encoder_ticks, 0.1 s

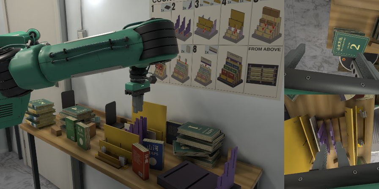R joints 111 54 -116 113 99 -77 141, 529 -277 985, -1 1 -100, -100 -7 0, 20. L joints 136 85 -120 114 -81 102 -151, 442 490 1096, 1 0 -100, 0 -100 0, 110. Torso joints 629. Base. Camera -147 -945 1283, 70 67 -24, 69 -73 -1
3311,2667,728,3333,3169,1173,3650,20,3593,3016,679,3343,1131,3208,328,110,629,0,0,2048

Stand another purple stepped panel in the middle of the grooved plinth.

3303,2666,723,3335,3156,1179,3662,20,3593,3015,679,3343,1131,3207,328,110,629,0,0,2048
